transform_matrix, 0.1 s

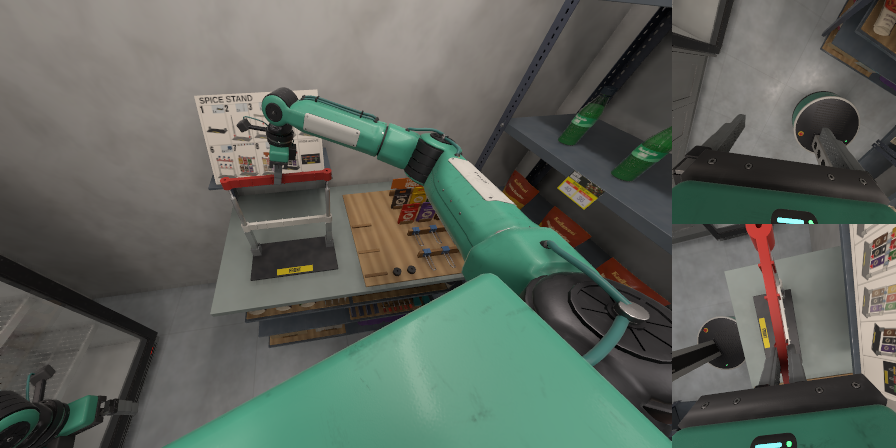R 697 -111 1233, 6 21 -97, 96 -29 0, 12. L 344 439 987, 0 0 -100, 0 -100 0, 110. Base. Head -26 49. Camera 126 -32 1653, 59 -29 -75, -43 -90 0
right matrix: 0.286 0.956 0.063 0.697 0.932 -0.293 0.215 -0.111 0.224 -0.003 -0.975 1.233; gripper: 0.012
left matrix: 1.000 0.001 -0.002 0.344 0.001 -1.000 0.000 0.439 -0.002 0.000 -1.000 0.987; gripper: 0.110
base: 0.000 0.000 0.000
head: -0.447 0.850

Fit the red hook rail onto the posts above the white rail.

right matrix: 0.289 0.955 0.067 0.696 0.931 -0.296 0.212 -0.111 0.222 0.001 -0.975 1.228; gripper: 0.000
left matrix: 1.000 0.001 -0.002 0.343 0.001 -1.000 0.002 0.439 -0.002 -0.002 -1.000 0.987
head: -0.445 0.852
